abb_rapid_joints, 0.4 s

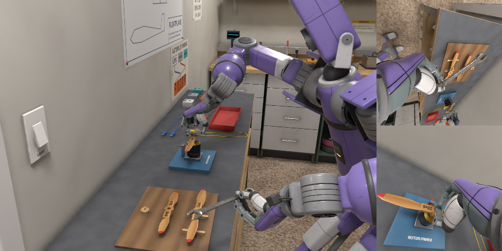R joints 144 60 -124 131 57 -83 109, 461 -252 107, -1 1 -100, 83 -56 -1, 2, tips 18 33 107, 20 57 108, 7 44 64, -10 41 57. L joints 82 98 -71 122 -44 40 -69, 420 243 150, 43 -90 0, 0 0 100, 0, tips 16 -40 124, 24 -54 125, 6 -53 124, -10 -38 58. Torso joints 416. Base. Camera 623 916 583, -11 -93 -35, -99 12 1
T_ROB_R: MoveAbsJ [143.7,60.2,-123.9,131.4,57.0,-83.1,108.8], vmax, fine, tool0;
T_ROB_R: g_MoveTo 1.8;
T_ROB_R: Set_thumb [18.0,33.4,106.7];
T_ROB_R: Set_index [20.0,56.6,108.3];
T_ROB_R: Set_middle [6.8,43.8,63.9];
T_ROB_R: Set_ring [-10.0,41.4,56.7];
T_ROB_L: MoveAbsJ [82.3,98.0,-71.3,122.1,-43.7,40.1,-69.4], vmax, fine, tool0;
T_ROB_L: g_MoveTo 0.0;
T_ROB_L: Set_thumb [16.1,-39.6,124.1];
T_ROB_L: Set_index [24.0,-53.7,125.1];
T_ROB_L: Set_middle [5.6,-52.7,124.3];
T_ROB_L: Set_ring [-9.9,-38.1,58.4];
Set_torso [416.2];
Set_base [0.0,0.0,0.0];

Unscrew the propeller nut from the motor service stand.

T_ROB_R: MoveAbsJ [142.5,77.2,-121.8,127.8,64.6,-52.3,45.9], vmax, fine, tool0;
T_ROB_R: g_MoveTo 0.0;
T_ROB_R: Set_thumb [18.7,41.4,102.8];
T_ROB_R: Set_index [20.5,49.1,104.1];
T_ROB_R: Set_middle [6.8,44.5,62.7];
T_ROB_R: Set_ring [-10.0,42.9,55.4];
T_ROB_L: MoveAbsJ [82.2,97.8,-71.3,122.1,-43.9,39.9,-69.2], vmax, fine, tool0;
T_ROB_L: Set_thumb [18.0,-64.2,113.2];
T_ROB_L: Set_index [20.7,-42.0,120.1];
T_ROB_L: Set_middle [5.1,-41.7,118.1];
T_ROB_L: Set_ring [-9.9,-38.0,58.4];
Set_torso [417.2];
Set_base [0.0,-0.1,0.0];
